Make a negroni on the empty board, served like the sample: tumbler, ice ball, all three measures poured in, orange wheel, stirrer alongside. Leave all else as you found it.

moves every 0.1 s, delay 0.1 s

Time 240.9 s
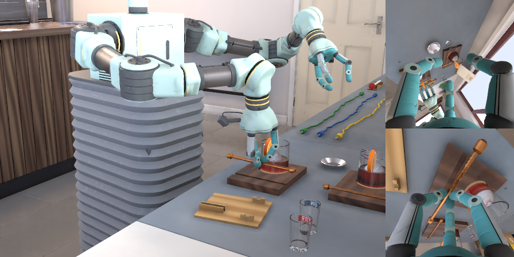C515 R543604549510598515555482582003t500486647i505504646m494504646e468548527 L608564621526577441596473506060t500544646i521488647m462477647e576552714

hold
R499501501
hold
hold
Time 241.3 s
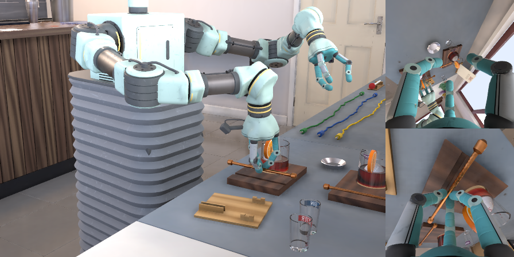C515 R544607551509598515553482583003t500486647i505504646m494504646e469549528 L608564620526577441596473506060t500544646i521488647m462477647e576552714

R497503500
R495508499
R494512499
R496512499
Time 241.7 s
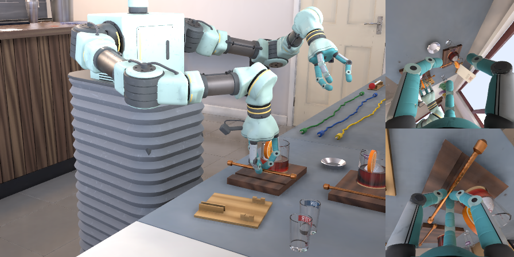C515 R543608551510598515553482583003t500486647i505504646m494504646e468550528 L608564621526577441596473506060t500544646i521488647m462477647e576552714

R497508500
hold
hold
hold
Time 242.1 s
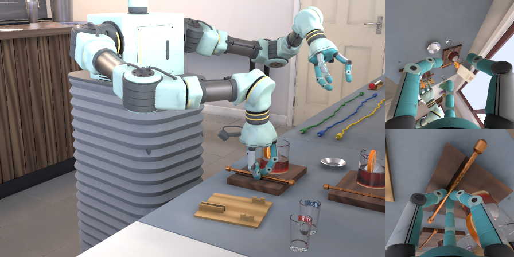C515 R543612550509598515554482583003t500486647i505504646m494504646e468552528 L608564621526577441596473506060t500544646i521488647m462477647e576552714

R499498500i488492492m512493492
R499497499t500502498i499498497m501499497
R498496499t500485500i519510501m482510501
R498493499t500472500i530517501m469517501
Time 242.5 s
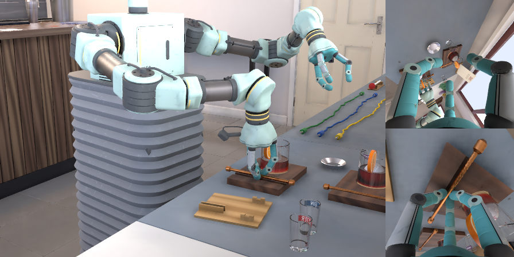C515 R543612550509598515554482583004t500485647i506504646m494504646e468552528 L608564621526577441596473506060t500544646i521488647m462477647e576552714

R496484498i529516502m471516502
R494472496t500482500i521512500m479511500
R490456495502500498500
R485444497506500496500
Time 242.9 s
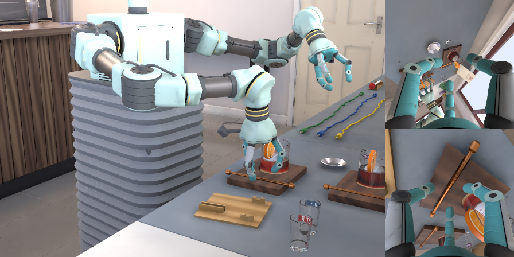C515 R542608550510598515553482583065t500458647i535520647m465520647e467550527 L608564621526577441596473506060t500544646i521488647m462477647e576552714

R479435501511500493500
R474433506514500491500m500501500
R474440508515500491500
R478452507513500492500
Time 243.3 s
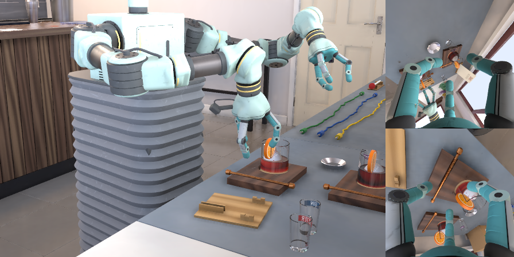C515 R537589550516596523552472581075t500455647i539523647m460522647e459541521 L608564621526577441596473506060t500544646i521488647m462477647e576552714

R486469505
hold
hold
hold
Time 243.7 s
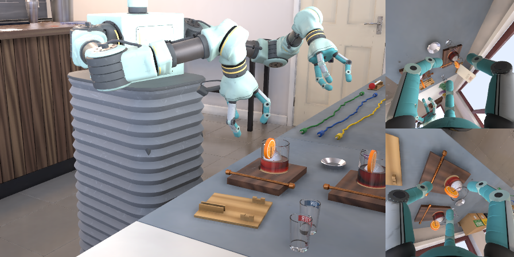C515 R532577552522591534550460577075t500455647i540523647m461523647e451537518 L608563621526577441596472506060t500544646i521488647m462477647e576552714

hold
hold
hold
hold
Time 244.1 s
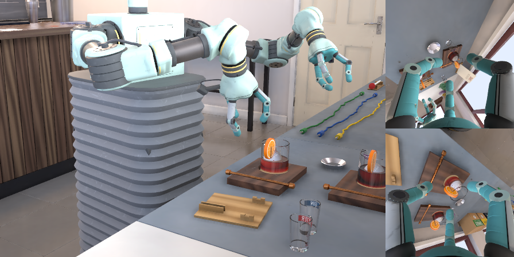C515 R532577552522591534550459577075t500455647i540523647m461523647e451537518 L608564621526577441596473506060t500544646i521488647m462477647e576552714

hold
hold
hold
hold
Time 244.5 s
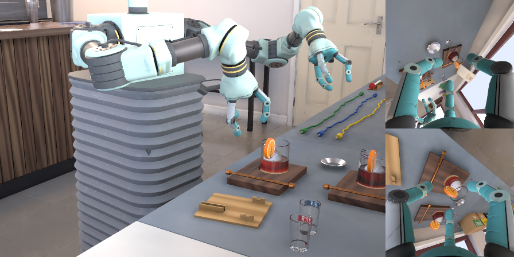C515 R532577552522591534550459577075t500455647i540523647m461523647e451537518 L608564621526577441596473506060t500544646i521488647m462477647e576552714

hold
hold
hold
hold
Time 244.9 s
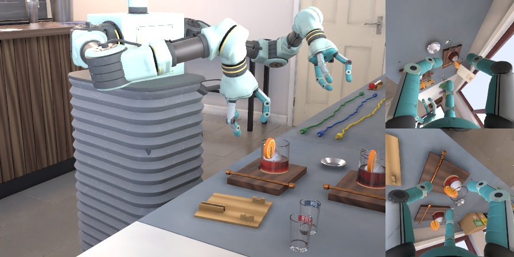C515 R532577552522591534550459577075t500455647i540523647m461523647e451537518 L608564621526577441596473506060t500544646i521488647m462477647e576552714

hold
hold
hold
hold
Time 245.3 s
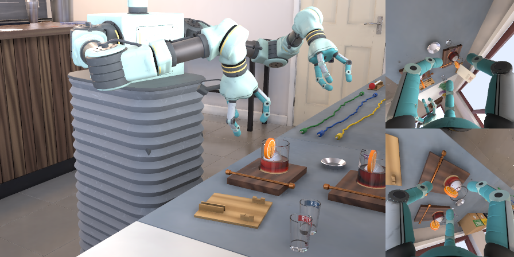C515 R532577552522591534550459577075t500455647i540523647m461523647e451537518 L608564621526577441596473506060t500544646i521488647m462477647e576552714

hold
hold
hold
hold
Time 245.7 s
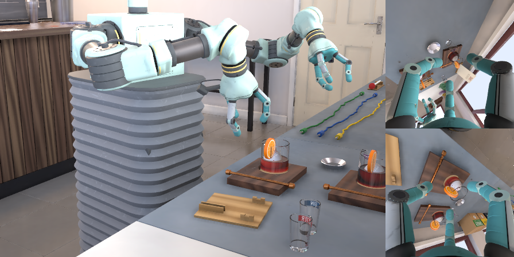C515 R532577552522591534550459577075t500455647i540523647m461523647e451537518 L608564621526577441596473506060t500544646i521488647m462477647e576552714

done
